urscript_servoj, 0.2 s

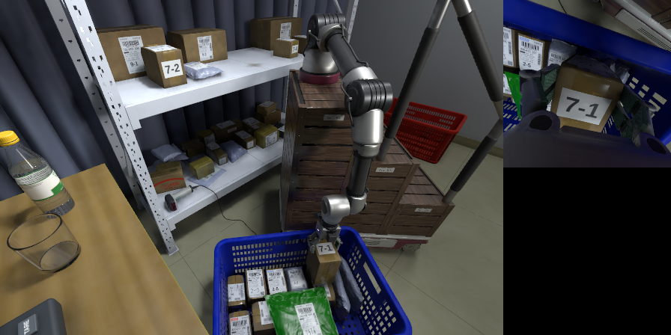R joints -101 103 68 1 8 0, 232 433 306, -1 2 -100, -98 -18 0, 93. Camera 491 1023 1179, 6 -79 -61, -100 -7 -1
servoj([-1.7603, 1.7910, 1.1922, 0.0136, 0.1368, -0.0004])
rq_move(43)

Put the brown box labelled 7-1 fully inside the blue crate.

servoj([-1.7593, 1.8010, 1.1812, 0.0155, 0.1338, -0.0036])
rq_move(64)
